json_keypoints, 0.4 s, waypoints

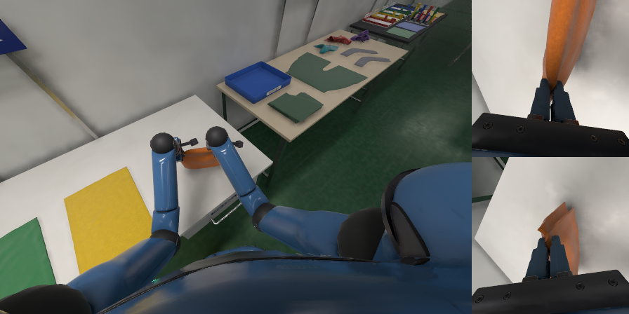R 588 -35 975, 47 -2 -88, -88 4 -47, 9. L 596 140 975, 47 -2 -88, -88 4 -47, 9. Base. Head -12 55. Camera 101 -15 1596, 56 -12 -82, -21 -98 0
{"right": {"points": [532.4, -32.7, 1081.5, 601.1, -35.7, 982.2, 575.8, -34.6, 968.7]}, "left": {"points": [539.9, 142.9, 1081.6, 582.9, 140.7, 968.6, 608.9, 139.6, 982.3]}, "base": [0.0, 0.0, 0.000], "head": [-0.211, 0.961]}

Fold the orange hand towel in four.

{"right": {"points": [560.4, -20.7, 1088.5, 630.9, -3.6, 992.0, 609.7, -8.8, 978.9]}, "left": {"points": [516.8, 155.2, 1088.4, 565.9, 167.2, 978.8, 587.4, 172.4, 992.1]}, "base": [-0.1, 0.3, -0.001]}
